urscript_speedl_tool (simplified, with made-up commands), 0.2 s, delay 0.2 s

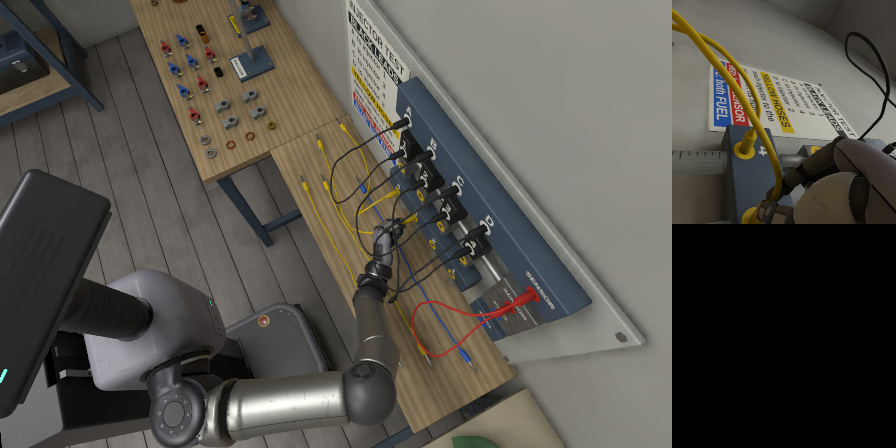R 85 871 356, 71 28 64, -34 -67 66, 0, tips 14 32 104, 15 46 104, 6 38 53, -8 36 48. Base. Camera 1819, -8 92 38, 100 8 0

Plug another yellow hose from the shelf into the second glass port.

speedl(in_tool([0.001, -0.002, -0.058, 0.01, 0.01, 0.00]), a=5)
rq_move(218)
set_thumb([-0.002, -0.016, -0.001])
set_index([-0.001, 0.006, -0.001])
set_middle([0.000, 0.000, 0.000])
set_ring([0.000, 0.000, 0.009])
set_base([0.000, 0.000, 0.00])
